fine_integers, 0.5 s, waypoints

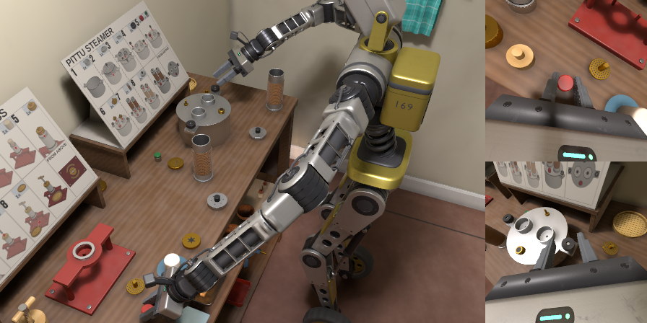R 548 -47 155, 62 53 -58, 65 -76 0, 42. L 364 745 18, 63 24 -74, 35 -93 0, 29. Base. Camera -80 1208 1051, 29 -68 -68, -92 -40 1
54782,-4745,15495,-23837,-8809,-12338,4233,36383,74470,1801,-27705,-5097,-10721,2857,0,0,0

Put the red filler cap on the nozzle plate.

54784,-4747,15491,-23839,-8809,-12338,4233,36373,74377,3721,-27741,-5033,-10721,1851,0,1,0
